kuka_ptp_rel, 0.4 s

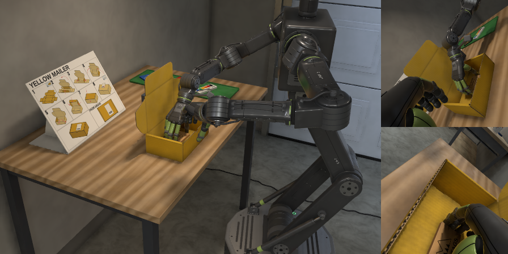R joints 55 7 -78 75 60 -51 -8, 457 125 821, -1 0 -100, 32 95 -1, 85, tips 14 -5 124, 20 95 125, 4 95 125, -12 94 121, -28 91 109. L joints 111 106 -118 110 135 -55 -82, 353 381 1007, 29 -24 -93, -39 86 -34, 60, tips 15 -9 125, 21 -84 125, 4 -84 125, -13 -85 122, -27 -87 109. Torso joints 465. Base. Camera 172 1537 1655, 15 -86 -48, -98 -18 1

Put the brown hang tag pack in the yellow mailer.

R: PTP_REL {A1 -0.14, A2 -0.17, A3 -0.08, A4 -0.32, A5 -0.06, A6 0.21, A7 -0.12}
R: GRIP(69.9)
R: SET_thumb({thumb_x 1.9, thumb_y -0.2, thumb_z 0.7})
L: GRIP(60.1)
